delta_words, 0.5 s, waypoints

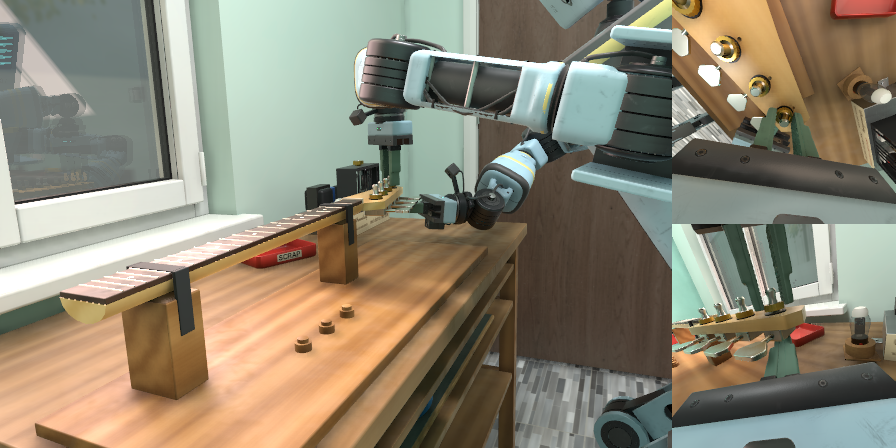R 115 188 1131, -98 -10 -16, -16 -1 99, 0. L 110 128 1129, 0 100 0, -40 0 92, 22. Base. Camera 286, -1 19 98, 100 5 0

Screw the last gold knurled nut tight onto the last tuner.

R up 4 tipleft 1 L right 2 down 1 near 1 cw 59 close 22 B500500500
